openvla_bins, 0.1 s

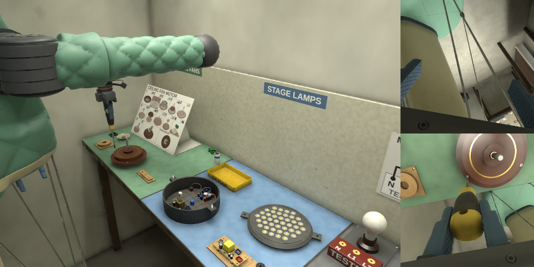R -422 -84 1329, 2 91 41, 63 31 -71, 31. L -730 214 1249, 50 86 -13, 85 -52 -13, 110. Base. Camera 679, -2 -91 -41

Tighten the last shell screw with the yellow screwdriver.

128 131 130 128 128 128 50 128 128 128 128 128 128 255 128 128 128
